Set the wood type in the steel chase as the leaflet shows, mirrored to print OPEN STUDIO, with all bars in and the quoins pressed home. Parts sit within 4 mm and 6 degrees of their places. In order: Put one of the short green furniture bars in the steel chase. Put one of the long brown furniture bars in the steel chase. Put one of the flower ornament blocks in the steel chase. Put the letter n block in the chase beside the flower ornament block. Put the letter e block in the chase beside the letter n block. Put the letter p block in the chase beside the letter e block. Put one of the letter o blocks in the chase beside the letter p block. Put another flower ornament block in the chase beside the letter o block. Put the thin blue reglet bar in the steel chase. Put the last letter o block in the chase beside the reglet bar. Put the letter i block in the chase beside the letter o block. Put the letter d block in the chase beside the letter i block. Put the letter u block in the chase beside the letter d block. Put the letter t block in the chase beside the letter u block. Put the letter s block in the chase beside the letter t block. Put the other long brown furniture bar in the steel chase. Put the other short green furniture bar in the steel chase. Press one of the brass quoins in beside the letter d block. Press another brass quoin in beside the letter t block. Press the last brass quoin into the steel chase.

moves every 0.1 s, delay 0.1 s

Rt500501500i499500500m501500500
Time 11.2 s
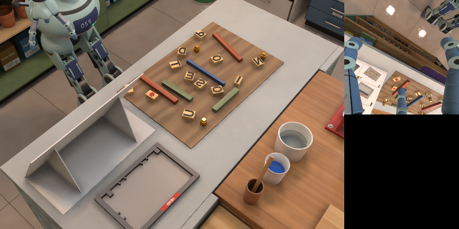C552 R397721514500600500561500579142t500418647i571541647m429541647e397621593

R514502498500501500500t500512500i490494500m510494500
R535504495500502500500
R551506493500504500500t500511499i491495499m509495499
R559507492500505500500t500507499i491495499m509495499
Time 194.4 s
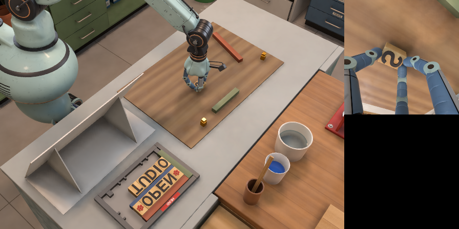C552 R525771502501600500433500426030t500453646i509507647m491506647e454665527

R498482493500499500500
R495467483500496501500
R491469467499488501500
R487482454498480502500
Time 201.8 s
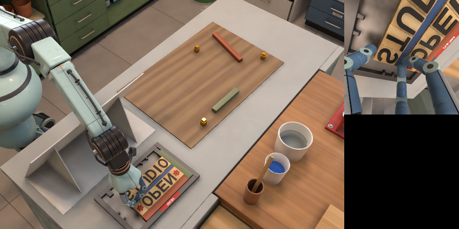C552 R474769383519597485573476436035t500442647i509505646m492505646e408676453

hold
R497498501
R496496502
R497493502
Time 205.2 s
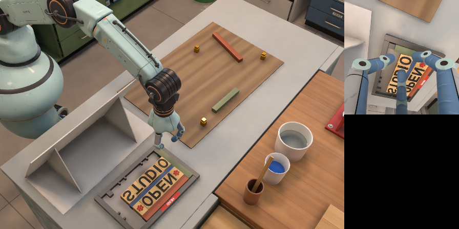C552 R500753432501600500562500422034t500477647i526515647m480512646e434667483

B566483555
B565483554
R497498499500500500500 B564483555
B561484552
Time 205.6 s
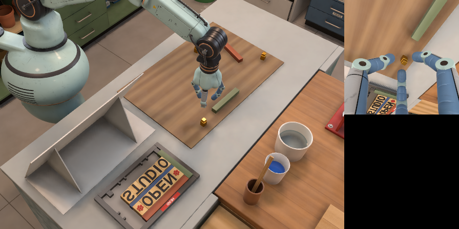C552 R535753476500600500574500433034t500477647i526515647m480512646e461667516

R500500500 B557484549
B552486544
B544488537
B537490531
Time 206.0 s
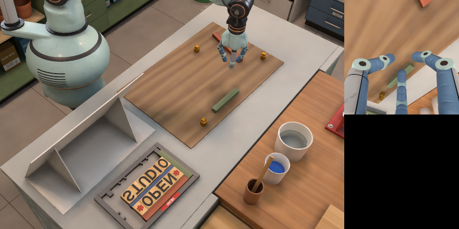C552 R559753521500600500584500445034t500477647i526515647m480512646e480667549

B526492523
B516495514
B507497506
hold
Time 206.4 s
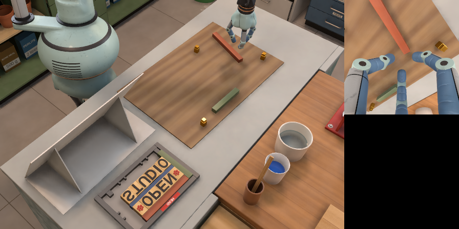C552 R569753545500600499587500451034t500477647i526515647m480512646e488667567

hold
hold
hold
hold
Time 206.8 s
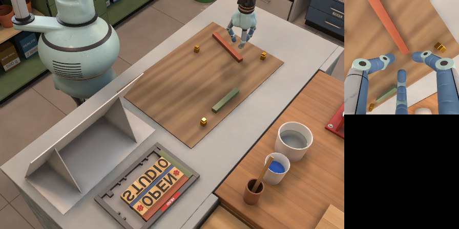C552 R569753545500600500587500451034t500477647i526515647m480512646e488667567

R498514499
R496528498
R497533498
R499532499
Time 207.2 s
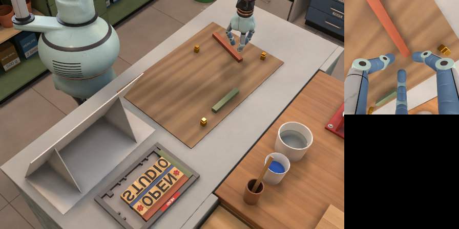C552 R568759545500600500587500452034t500477647i526515647m480512646e489668567

R499528500
R499522500
R500512500
hold
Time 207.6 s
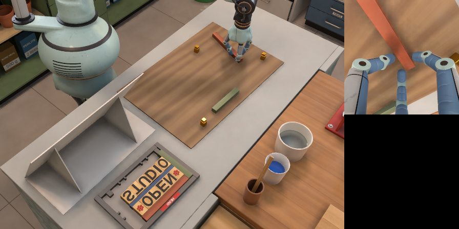C552 R568771545500600500587500451034t500477647i526515647m480512646e491674566

R500500500
hold
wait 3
R499500499
hold
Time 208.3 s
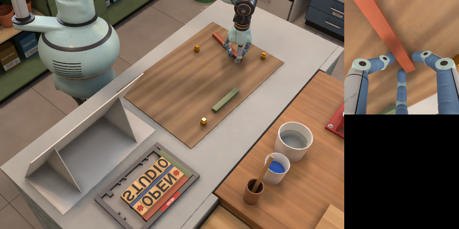C552 R568772544500600500587500452034t500477647i526515647m480512646e491674566

hold
hold
Ri491494500
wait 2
Ri494497499
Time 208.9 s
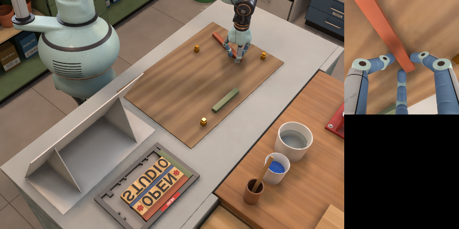C552 R567772544500600500587500451030t500477647i521512647m480511646e491674566

Ri492495499
Ri489494498m501501501
Ri487493496m502501501
R500500500t500502499i486492494m504502501
Ri487493493m505503500
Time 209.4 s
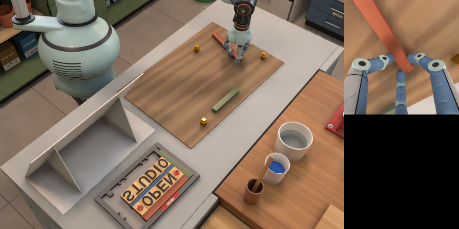C552 R568772544500600500587500452029t500476647i517510648m479510647e491674566

Rt500504498i489494494m507504498
hold
hold
R499483496500501500500
R497468492500505500500
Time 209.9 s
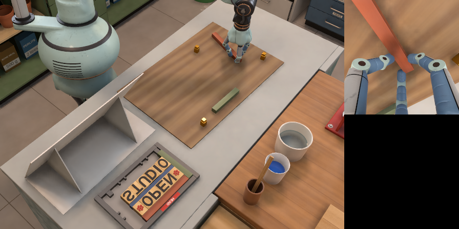C552 R567772544500600500587500451029t500477646i518510648m480512647e491674566

R492470484500517500500
R489482476500529501500
R488490473500535501500
R489495475500535500500
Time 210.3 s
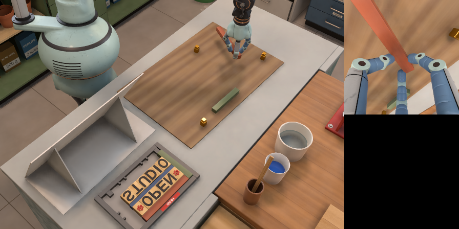C552 R565761538500600500573500432029t500477646i518511648m480512647e488667564

R489498477500535500500
R489499476500534500500
R488501475500531500500
R489501476500526500500
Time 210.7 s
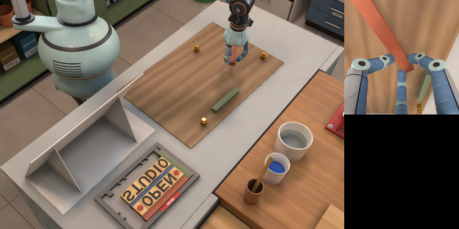C552 R560760527500600500529500404029t500477646i518511648m480512647e485666558

R493500485500515500500
hold
hold
hold
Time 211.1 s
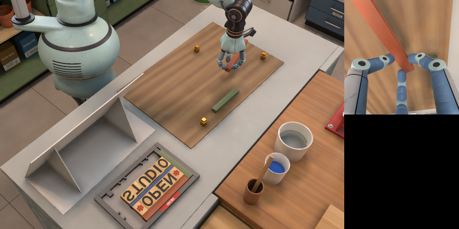C552 R557760520500600500504500400029t500477646i518511648m480512647e484665554

B499500500
B495502498
B489505496
B481509494
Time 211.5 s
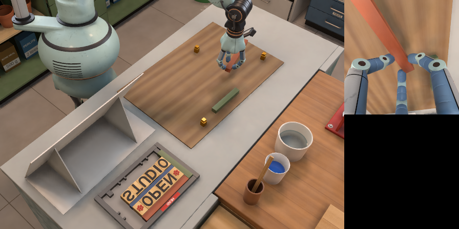C552 R557760520500600500504500400029t500477646i518511648m480512647e484665554

B474512491
B466515488
B460518486
B455521485
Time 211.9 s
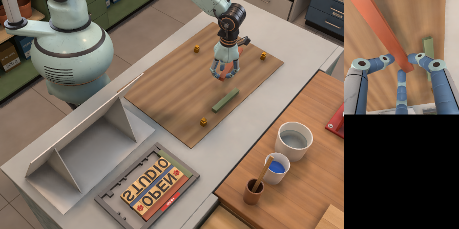C552 R548760505500600500502500400029t500477646i518511648m480512647e477665542

B449524483
B445525482
B442527480
B439529479
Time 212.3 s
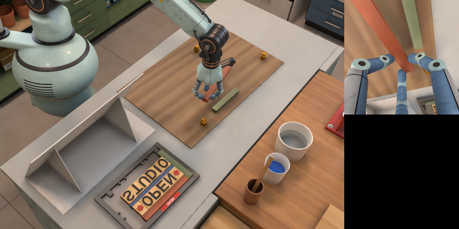C552 R531760478500600500497500400029t500477646i518511648m480512647e461665518

B438529479
B436530478
B437530478
B440528479
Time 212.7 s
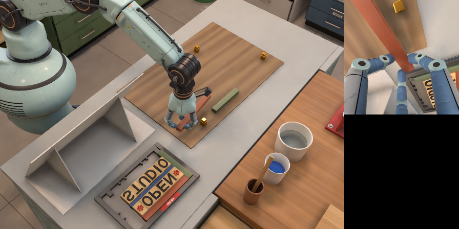C552 R507760445500600500490500400029t500477646i518511648m480512647e440665489

B440528480
B444526481
B448524482
B452522484
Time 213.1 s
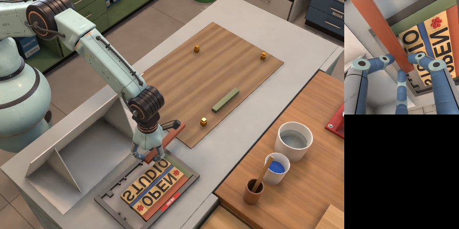C552 R482760414500600500484500401029t500477646i518511648m480512647e418665463

B458519486
B464517488
B470514490
B477510492
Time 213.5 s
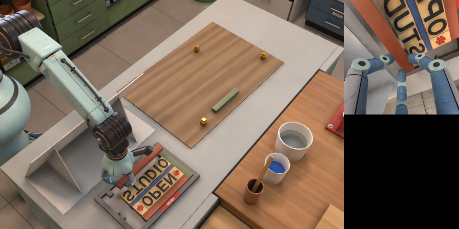C552 R463760394500600500480500402029t500477646i518511648m480512647e401665445

B485506495
B493503497
hold
hold
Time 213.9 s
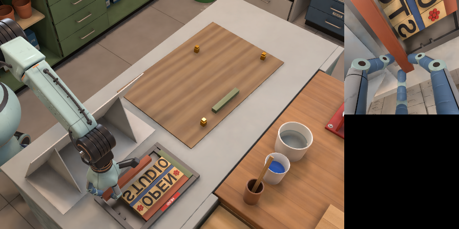C552 R455760386500600500478500402029t500477646i518511648m480512647e394665438

hold
hold
hold
R500500500
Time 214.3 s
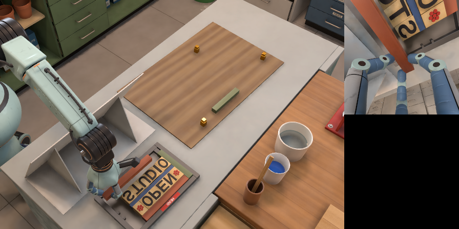C552 R456760386500600500478500402029t500477646i518511648m480512647e395665439

hold
hold
R502511506500499498500
R504520511499499497500
R503515508
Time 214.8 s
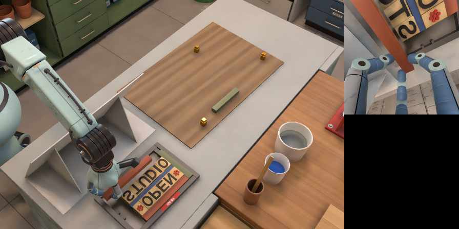C552 R456762387501600500479500402029t500477646i518511648m480512647e395665439

hold
R500500500
hold
hold
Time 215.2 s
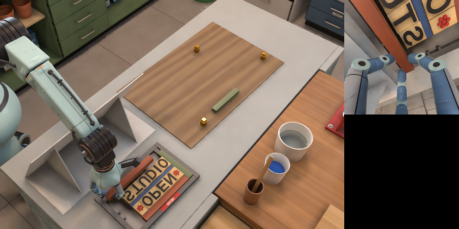C552 R457766389502600499479500402029t500477646i518511648m480512647e396665440

hold
hold
R501500501
hold
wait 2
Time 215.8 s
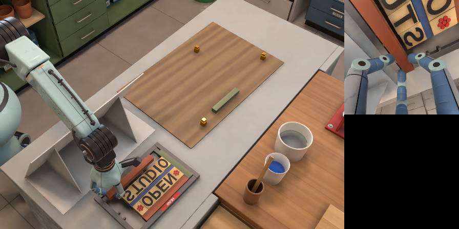C552 R457766389502600499479500402029t500477646i518511648m480512647e396665440

R500504499500499499500
R500508498
R500509498
R501507499
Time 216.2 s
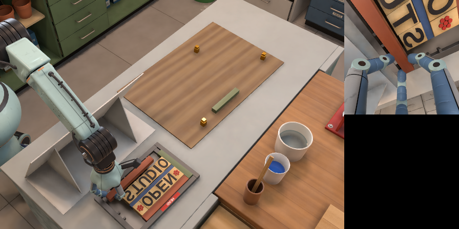C552 R457768389503600499480500402029t500477646i518511648m480512647e396666440

R501508500
R500509500
R500508500
R500506500
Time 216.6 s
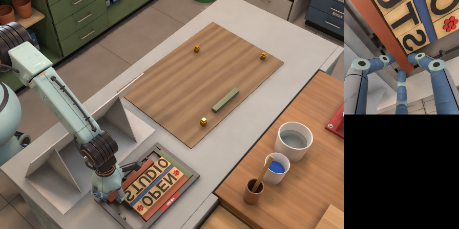C552 R457772389503600499480500402029t500477646i518511648m480512647e397668439

R500503500
hold
hold
Rt500500501i510506500m494503500
Ri510506499m491505500
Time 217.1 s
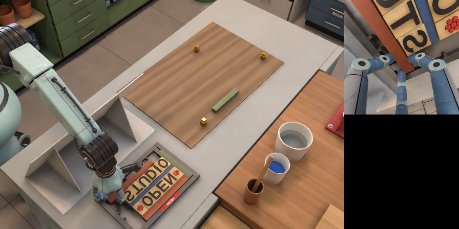C552 R457773389503600499480500402029t500477646i518511648m480512647e397669439

Rm489506500
Ri506503500m495503500
Ri500500501m497503502
Ri498499501m500502503
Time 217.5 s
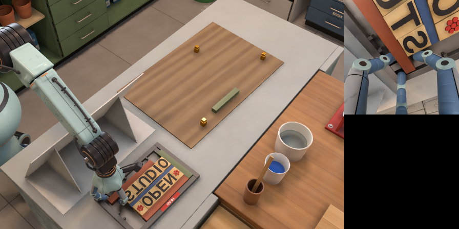C552 R457773389503600499480500402040t500477647i528516647m475514646e397669439

Ri497498501m502501503
R500501499i497498500m503501502
Ri498499500m504502502
Rm503503500
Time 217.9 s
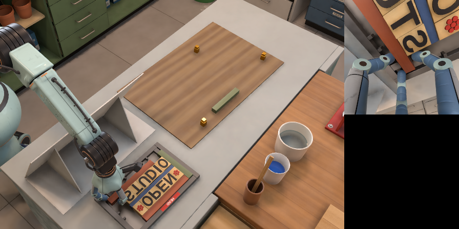C552 R457773389503600499480500402036t500477647i525514648m478513648e397669439

Rm501503499
Rm497503497
Rm492504498
R500497500m491502497
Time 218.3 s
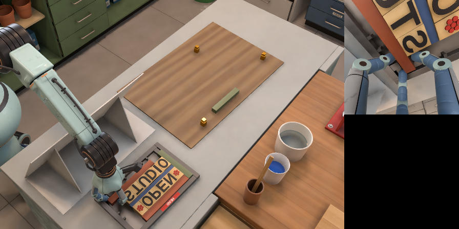C552 R457773389503600499480500402035t500477647i525514648m479515646e397670439

R499494499500500501500m490501499
R496493495505500506500m493500501
R493494490509500510500i501500499m501499502
R486497483507500507500i501501499m505499502
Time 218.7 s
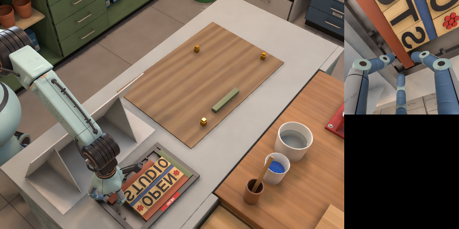C552 R456770387497600504480503402041t500477647i525514648m470515645e397671437

R480499482503500503500
R479500494
R482500507
R491500509
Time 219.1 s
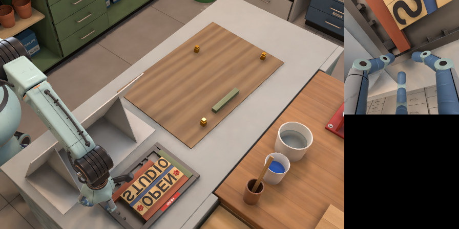C552 R448770383493599508479507402038t500477647i526515647m475515647e395675432

R500500506
R507501508
R511501512
R512502514
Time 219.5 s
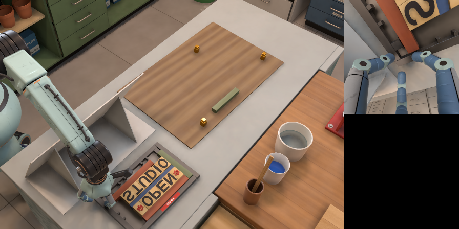C552 R448770387493599508479507402038t500477647i526515647m475515647e395671434

R511503514i501500499
R509503510
R507502508
R504501505
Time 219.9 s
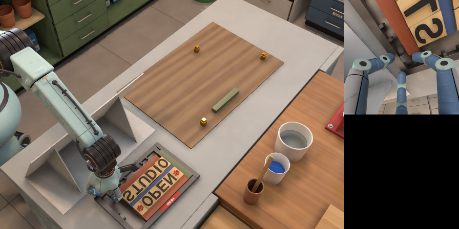C552 R453771392492599508479506402038t500477647i526515646m475515647e397672437

hold
hold
hold
R498500497500501499500
R497498496
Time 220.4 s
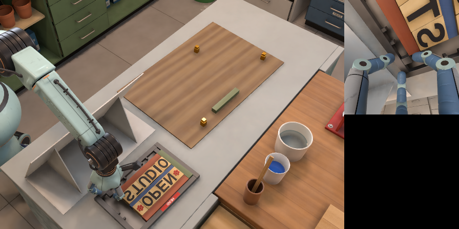C552 R453771393492599508479507402039t500477647i526515646m475515647e398672438

R497492497
R499484498
R500470499
R500457499
